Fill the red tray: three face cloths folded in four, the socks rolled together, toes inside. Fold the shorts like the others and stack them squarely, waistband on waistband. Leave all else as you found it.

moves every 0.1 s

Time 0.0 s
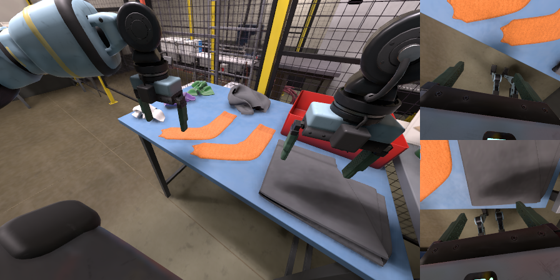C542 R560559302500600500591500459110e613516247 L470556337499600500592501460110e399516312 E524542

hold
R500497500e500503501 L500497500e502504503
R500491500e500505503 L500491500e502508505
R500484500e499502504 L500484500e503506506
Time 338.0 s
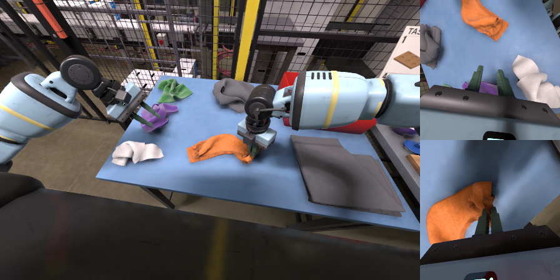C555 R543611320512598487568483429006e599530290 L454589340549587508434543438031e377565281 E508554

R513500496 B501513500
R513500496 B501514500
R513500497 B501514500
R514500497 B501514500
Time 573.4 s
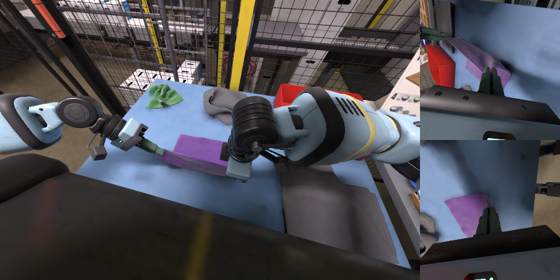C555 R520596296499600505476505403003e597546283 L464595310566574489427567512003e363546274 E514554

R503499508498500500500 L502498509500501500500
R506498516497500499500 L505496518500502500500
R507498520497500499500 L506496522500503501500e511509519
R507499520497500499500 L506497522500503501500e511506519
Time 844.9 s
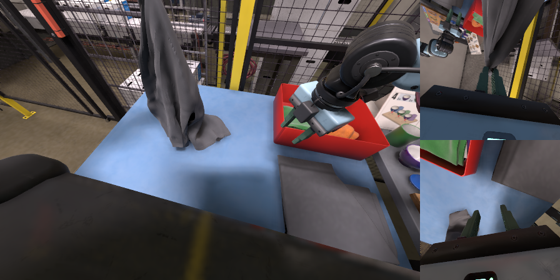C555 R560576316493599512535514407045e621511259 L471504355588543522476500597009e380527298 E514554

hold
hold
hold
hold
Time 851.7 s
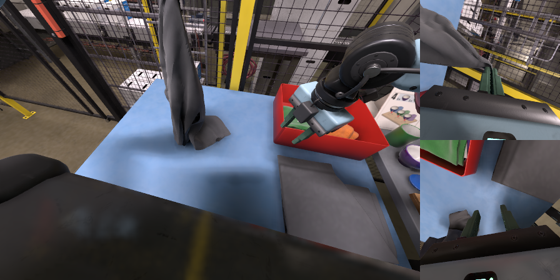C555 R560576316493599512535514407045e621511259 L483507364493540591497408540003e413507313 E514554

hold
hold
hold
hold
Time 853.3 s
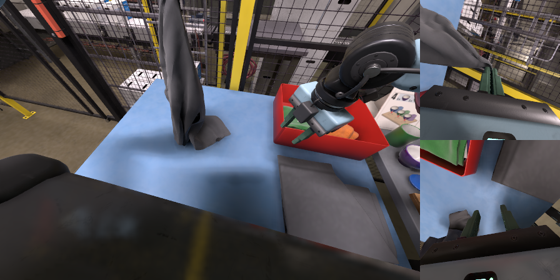C555 R560576316493599512535514407045e621511259 L483507364493540591497408540003e413507313 E514554

hold
hold
hold
hold
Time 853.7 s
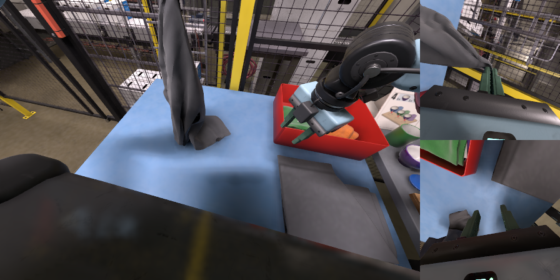C555 R560576316493599512535514407045e621511259 L483507364493540591497408540003e413507313 E514554

hold
hold
hold
hold
hold
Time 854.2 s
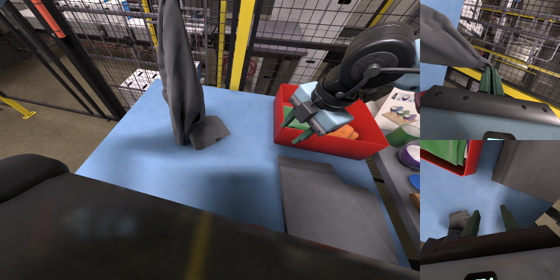C555 R560576316493599512535514407045e621511259 L483507364493540591497408540003e413507313 E514554

L507502492498504496500
L513504484496508492500
L515505480495509490500e498515505
L515504480495509490500e502523509
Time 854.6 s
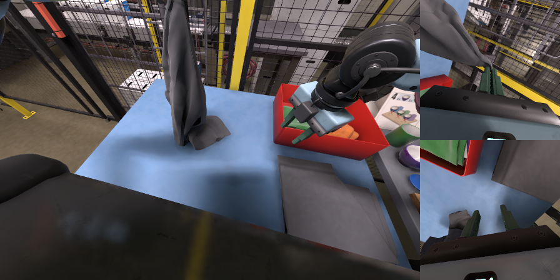C555 R560576316493599512535514407045e621511259 L488508357509546589491412546003e412510314 E514554

L515505481495509490500e506528511
L515504482495509490500e509529511
Re500500500 L515505482495510490500e510530510
L515505481495509490500e512530509
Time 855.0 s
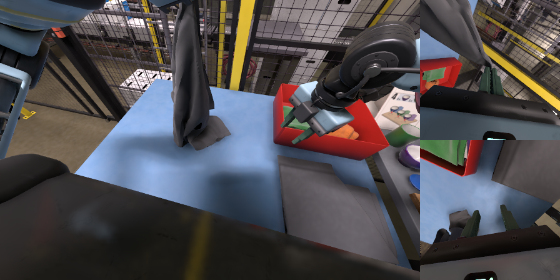C555 R560576316493599512535514407045e621511259 L495511349528549582485418555003e416523318 E514554

L515505481495509490500e515530508
L515506482495509490500e515529506
L512517485492509492500e510533504
L508528489490508495500e504536502
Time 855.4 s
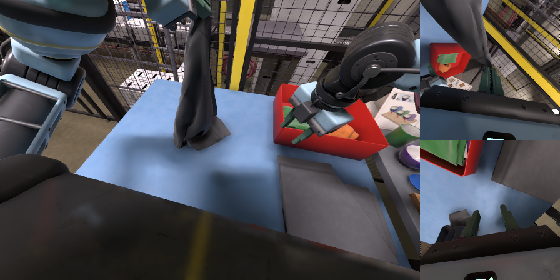C555 R560576316493599512535514407045e621511259 L501517341546553572483426565003e421537321 E514554

L507533491490508496500e499535499
L507533491489508496500
L507533490489508496500
L505533492489508497500
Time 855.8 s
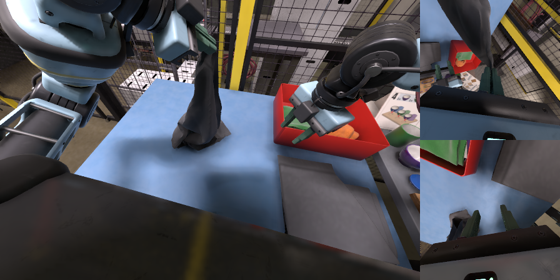C555 R560576316493599512535514407045e621511259 L504531337557560556488439578003e420551320 E514554

L494526498491506499500
L482518505493504500500
L476514508494503501500
L476514508494503501500
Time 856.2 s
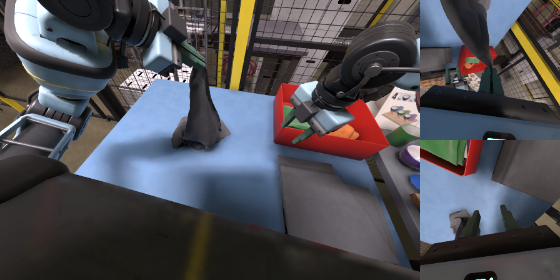C555 R560576316493599512535514407045e622511259 L496540339560566545493448585003e412559316 E514554

L477514508495503502500
L476515509495503502500
L476514509494503502500
L476514508494503502500
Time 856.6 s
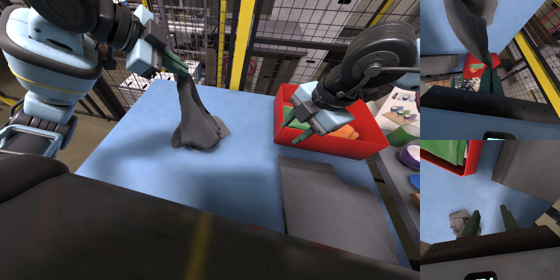C555 R560576316493599512535514407045e621511259 L486546343560571536498456590003e403563310 E514554

L477515508494503501500
L477515509494503501500
L477517509495503502500
L478519510497502502500
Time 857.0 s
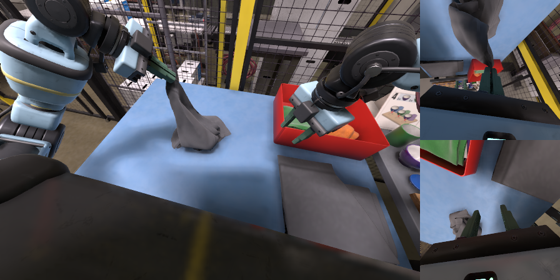C555 R560576316493599512535514407045e621511259 L475554347560575528504463593003e395565305 E514554

L478521510497502502500e483503486
L478520509496502502500
L478520509497501502500
L478521509497502502500
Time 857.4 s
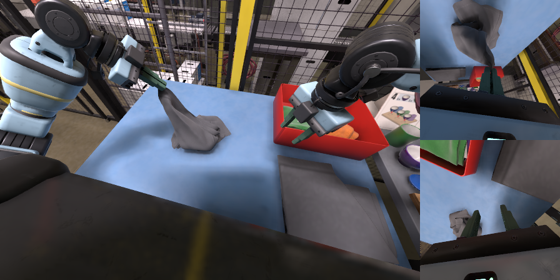C555 R560576316493599512535514407045e621511259 L466563351558578522507468594003e389567299 E514554

L478521510497502502500
L478520510496502501500
L478521510496502502500
L478521509497502502500
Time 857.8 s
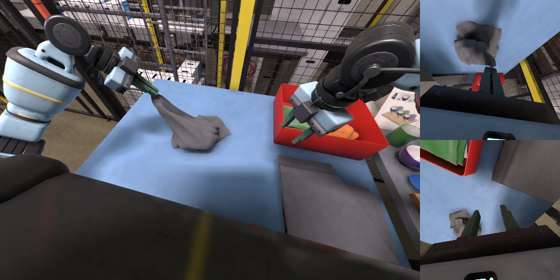C555 R560576316493599512535514407045e621511259 L456572355557581515511474596003e385569295 E514554

L479521509497502502500
L478520509497501502500
L479522509497501502500
L481523509497502502500
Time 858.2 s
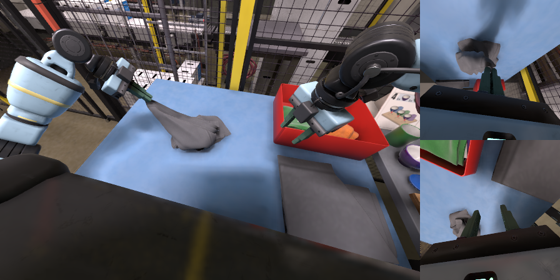C555 R560576316493599512535514407045e621511259 L447582359556583510514479597003e383569293 E514554

L482524508497502502500
L482523508497501502500
L482523508498501502500
L482524508498501502500
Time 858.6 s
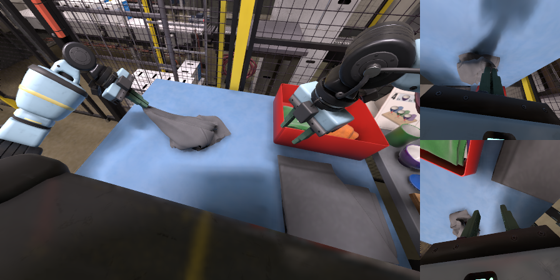C555 R560576316493599512535514407045e621511259 L439592362554584505517483597003e383571292 E514554

L482524508497501502500
L482523509497502502500
L482523509498502502500
L481524508498501502500
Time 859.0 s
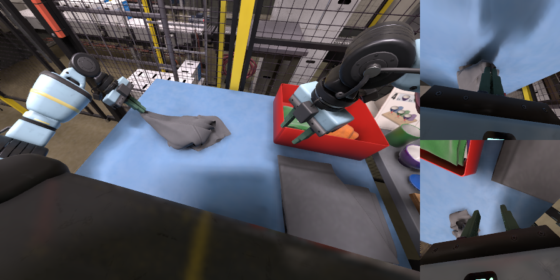C555 R560576316493599512535514407045e621511259 L431602366552586500520488597003e384572293 E514554

L481524508498501502500
L483521507498501502500
L490513505498501502500
hold
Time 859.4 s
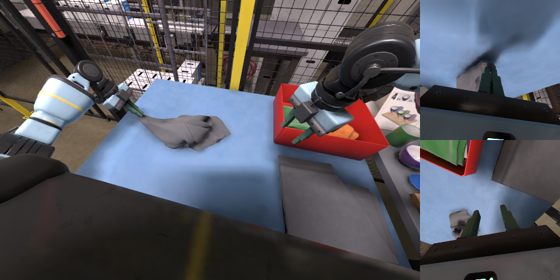C555 R560576316493599512535514407045e621511259 L425610369550587496522491597003e387573295 E514554

L500500500
hold
hold
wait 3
R494503502500505504500
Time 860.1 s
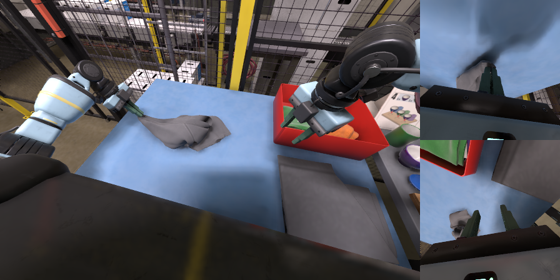C555 R560576316493599512535514407045e621511259 L425610369550587497522491597003e387573295 E514554

R488505505500511508500
R486506507500513510500
R487506507501513510500
R487506506501513510500
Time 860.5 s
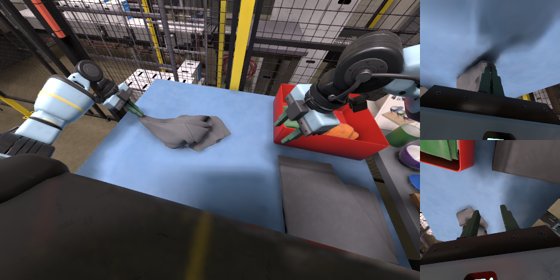C555 R554579318482597515516518403045e622515260 L425610368550587496522491597003e387572295 E514554

R487506505501513510503
R487506506501513510500
R487506506501513510500
R487506506501513509500e499503502
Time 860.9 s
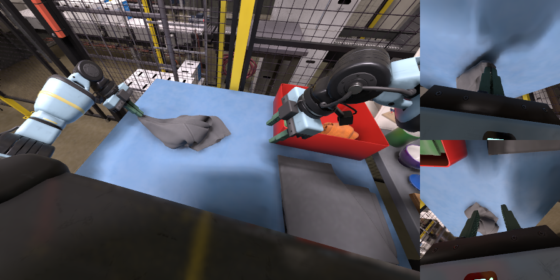C555 R548581321471594521493520402048e623518261 L425610369550587497522491597003e387573295 E514554

R486506505501513509500
R486506506501513510500
R487506506501513510500
R487506506501513510500
